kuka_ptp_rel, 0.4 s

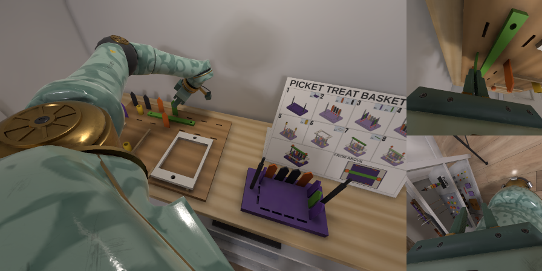R joints -2 46 -79 66 -99 -37 77, 147 -298 538, 54 37 -76, -69 -32 -65, 34. L joints 92 69 -112 72 -144 107 -81, 389 645 901, -34 47 -82, -82 -57 1, 4. Torso joints 334. Base. Head 54 47. Camera 115 65 1370, 40 55 -73, 81 -59 0

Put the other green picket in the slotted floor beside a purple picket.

L: PTP_REL {A1 10.83, A2 3.12, A3 -2.17, A4 4.82, A5 -6.30, A6 11.54, A7 -8.39}
L: GRIP(0.0)
